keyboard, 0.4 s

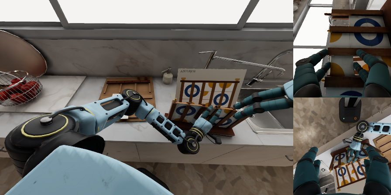R 306 225 117, 0 100 0, -85 0 52, 112, tips 19 -66 131, 19 66 131, -19 66 131, -19 -66 131. L 329 438 272, 73 0 69, 0 100 -1, 66, tips 18 41 131, 19 -41 131, -19 -36 131, -19 35 131. Base. Head 32 49. Camera 1531, 0 75 66, 100 0 0

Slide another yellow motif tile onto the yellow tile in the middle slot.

L> f19 s2 middle 0 -5 1 ring 0 5 1
